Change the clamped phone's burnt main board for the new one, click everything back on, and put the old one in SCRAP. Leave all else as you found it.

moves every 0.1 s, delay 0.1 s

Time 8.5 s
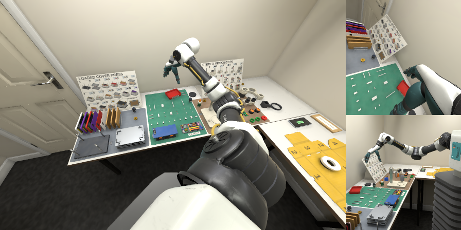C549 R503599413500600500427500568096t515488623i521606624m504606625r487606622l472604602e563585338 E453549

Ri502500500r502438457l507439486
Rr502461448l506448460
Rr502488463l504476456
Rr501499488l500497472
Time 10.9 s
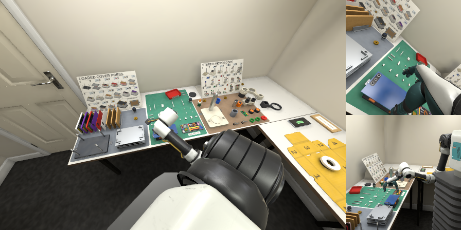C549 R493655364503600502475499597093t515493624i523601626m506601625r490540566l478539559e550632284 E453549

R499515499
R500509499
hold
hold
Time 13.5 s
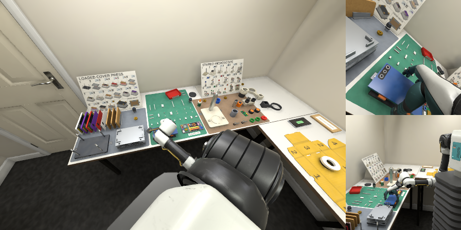C549 R492671364503600502476499597093t515493624i523601626m506601625r490540566l478539559e548633278 E453549

hold
hold
Rt500507500i500495500m500495500
hold
Rt500506500i500496500m500495500
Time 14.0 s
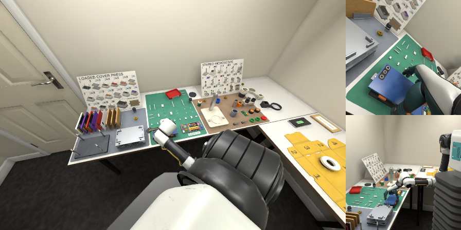C549 R492671363503600502476499597089t515495624i523599626m506599625r490540566l478539559e548633278 E453549

Rt500506500i500496500m500495500
Rt500507500i500496500m500495500
Rt500501500i500496500m500495500
Rt500509501i500498500m500497500
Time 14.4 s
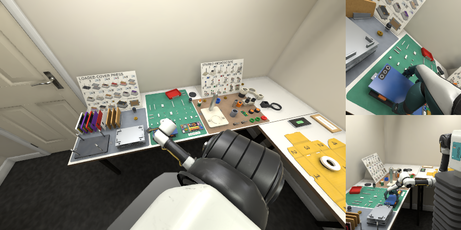C549 R492671363503600502476499597077t515501624i523593626m506593625r490540566l478539559e548633278 E453549

Rt501525500i500491501m500489500r500500497l501500498
Rt502540495i499483500m500482498
Rt502544493i499480500m500480497r500500497l501500497
Ri499480500m500479497r500500497
R499497500r500500497l500500498
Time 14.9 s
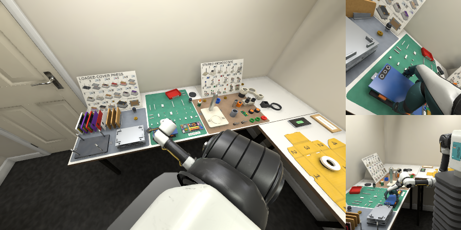C549 R492671363503600502476499597074t515503625i524592626m506592625r490540564l479540557e548633278 E453549

R499496500r500500497l500500498
R499494500r500500497l500500498
R499493500
R499491500r500501497l500501498
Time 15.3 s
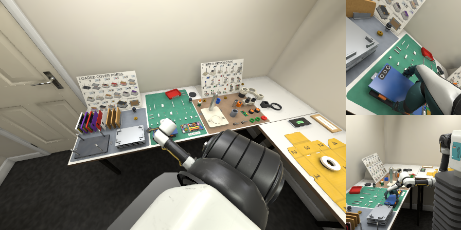C549 R492671363503600501476499597073t515504625i524592626m507592626r490540560l479540554e548633278 E453549

R499490500501500501500
R499489500
R500493498i498479499r499501499l500501498
R500496499
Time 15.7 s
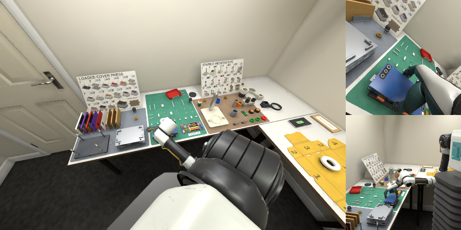C549 R492668364502600503476498597073t515504625i524592626m507592626r491540557l479541552e548633278 E453549

R499496499
R499495499t503543492i499479500r500502499
R499495499
hold
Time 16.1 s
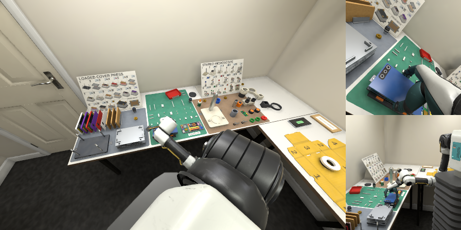C549 R492666363502600502476498597073t515504625i523592626m506592626r490542556l478541551e548633279 E453549

hold
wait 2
R500494506t502539494i499480500m499480497
R501490515t502534495i499483500m499483497
R501491531t502531496i499484500m499484498
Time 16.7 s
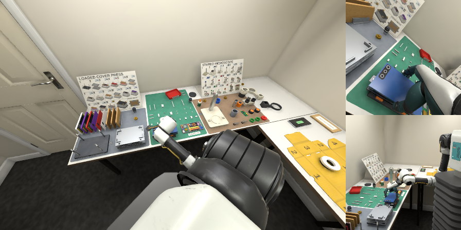C549 R492666364503600502476499597073t515504625i524593626m506593625r490543556l478541551e549633280 E453549

R502496544t502528497i499486500m500485498
R502498554t501527498i499487501m500486499
R502498558t501525498i499488501m500487499
R502497559
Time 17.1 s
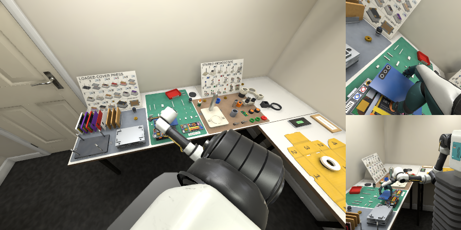C549 R493664380503600502476499597074t516503624i523593625m506592625r490543556l478541551e549629295 E453549

R503498559501500499500t501523499m500488499
R503499557i500488501
R503501554t500523499
R502508543502500500500i500489500
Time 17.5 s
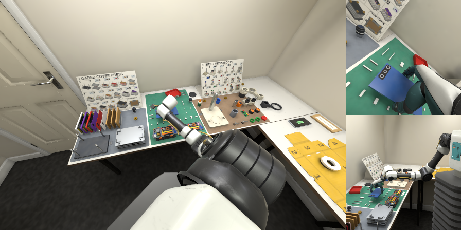C549 R494664404503600502476499597074t516503624i523592626m506593625r490543556l478541551e541623311 E453549

R501516530
R500522514t501523499i499490500m500489499
R500523504
R500518498
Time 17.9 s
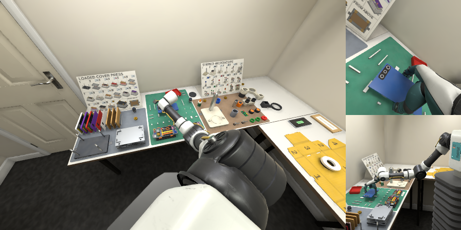C549 R495670417503600503476498597074t515503624i524592625m506593625r490543556l478541551e532617319 E453549

R500511498
R499506499
R499504499
hold
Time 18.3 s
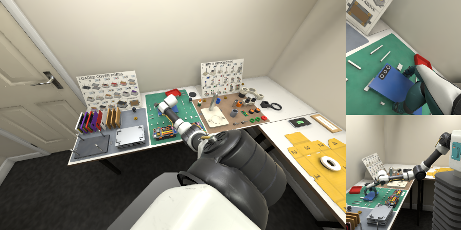C549 R495676418503600503476498597074t515503624i524592625m506593625r490543556l478541551e530617319 E453549

R500499498
hold
hold
hold
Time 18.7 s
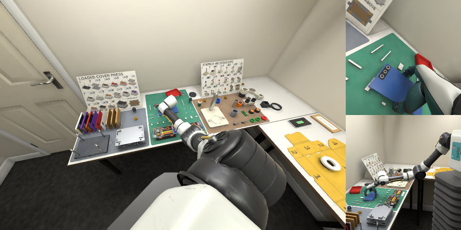C549 R494677418503600503476498597074t515503624i524592625m506593625r490543556l478541551e530618319 E453549

hold
hold
R501497498
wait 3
Rt501517500i499492501m500492500
Rt500506500i500497500m500497500
Rt500499500i500501500m500501500
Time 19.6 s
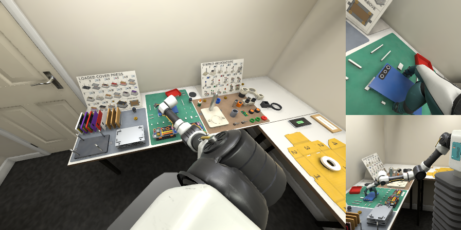C549 R495677417503600503476498597075t515503624i523593625m506593625r490543556l478541551e530618318 E453549

Rt500497500i500503500m500503500
Rt500496500i500505500m500505500
Rt500490500i500508500m500509500r500498504l500499503
Rt500493500i500505500m500505500r500499504
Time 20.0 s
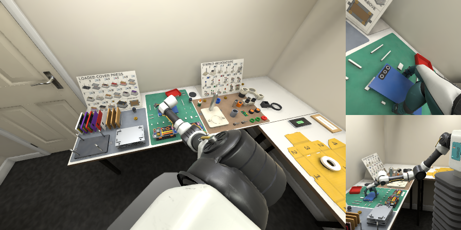C549 R495677417503600503476498597082t515499624i524596625m506596625r490543556l478541551e530618318 E453549

Ri500501500r500498507l501498506
Rl500499503
R500495499r500500503
R500491499r500500502l500500502
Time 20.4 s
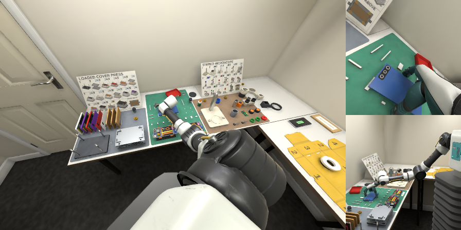C549 R495677417503600503476498597094t515492624i524601625m506601625r490540563l478539556e530618318 E453549

R500484499r500500502
R500480498r500500502
R500480498l501500502
R500483498
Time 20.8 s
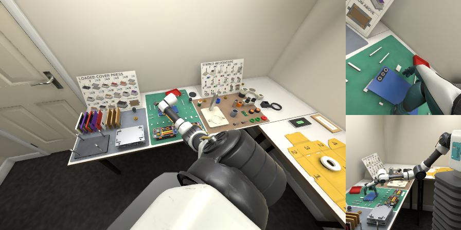C549 R495672417503600503476497597094t515492624i524601625m506601625r490540565l478539558e532618319 E453549

R500489499
hold
hold
hold
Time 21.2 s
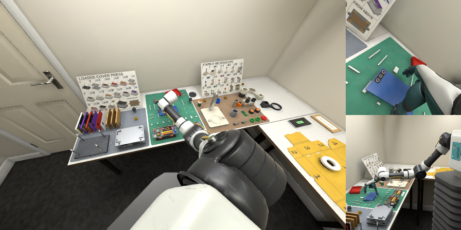C549 R495668417503600503476498597094t515492624i524601625m506601625r490541566l479539559e533617319 E453549

Ri499501500m499493500
Rt500498500i496503500m498471493
Rt500497499i493504499m499450472
Rt500496499i493503499m501455457
Rm503476463
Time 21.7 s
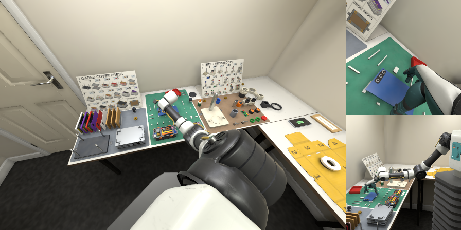C549 R495668417503600503476498597081t515490624i519604625m503568615r490541566l479539559e533617319 E453549

hold
Rm500498493
Rm500499495
R500497498t500505501i500495501m500500496
